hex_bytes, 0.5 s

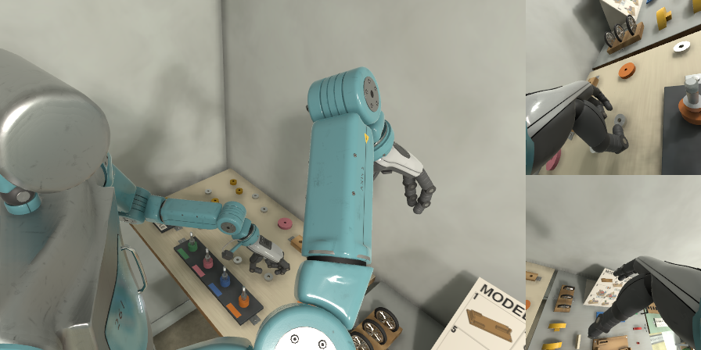R 201 375 440, 0 100 0, 98 0 22, 96, tips 15 -12 123, 21 106 124, 4 106 125. L 42 851 687, 0 100 0, -100 0 7, 20, tips 16 -22 106, 17 -71 107, 6 -43 74. Base. Camera 1670, 2 59 81, 100 -3 0

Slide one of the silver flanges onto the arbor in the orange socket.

8008008008008008000008008008008008008008008008007FE7FF883800800800CA3800800800800800800800800800800800800
